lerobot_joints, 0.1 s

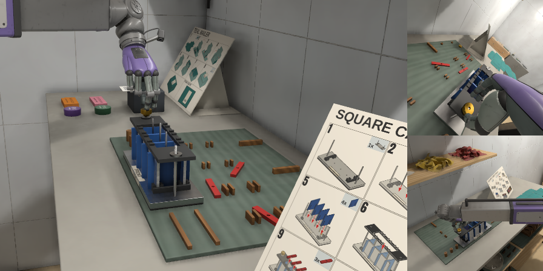R joints -32 87 223 -32 -107 119, 658 266 954, 0 -1 -100, -1 -100 1, 36, tips 15 22 122, 24 72 123, 6 73 123, -9 32 78, -18 32 70. Torso joints 690. Base. Camera 300 -744 1229, 43 84 -32, 90 -44 4
{"j1.pos": -32.4, "j2.pos": 87.1, "j3.pos": 223.2, "j4.pos": -32.1, "j5.pos": -106.7, "j6.pos": 119.1, "grip.pos": 38, "thumb_x.pos": 15.1, "thumb_y.pos": 21.9, "thumb_z.pos": 121.8, "index_x.pos": 24.1, "index_y.pos": 72.5, "index_z.pos": 122.7, "middle_x.pos": 6.3, "middle_y.pos": 72.9, "middle_z.pos": 123.0, "ring_x.pos": -8.6, "ring_y.pos": 31.5, "ring_z.pos": 78.1, "little_x.pos": -18.1, "little_y.pos": 31.8, "little_z.pos": 70.0, "t1.pos": 690.4, "forward.pos": 0.0, "left.pos": 0.0, "turn_left.pos": 0.0}

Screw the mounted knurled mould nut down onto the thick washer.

{"j1.pos": -32.8, "j2.pos": 87.2, "j3.pos": 209.9, "j4.pos": -33.4, "j5.pos": -103.1, "j6.pos": 113.7, "grip.pos": 25, "thumb_x.pos": 15.1, "thumb_y.pos": 29.6, "thumb_z.pos": 121.8, "index_x.pos": 24.0, "index_y.pos": 65.9, "index_z.pos": 122.6, "middle_x.pos": 6.3, "middle_y.pos": 64.2, "middle_z.pos": 123.0, "ring_x.pos": -8.8, "ring_y.pos": 31.4, "ring_z.pos": 77.3, "little_x.pos": -17.5, "little_y.pos": 32.1, "little_z.pos": 70.4, "t1.pos": 690.4, "forward.pos": 0.0, "left.pos": -0.1, "turn_left.pos": 0.0}
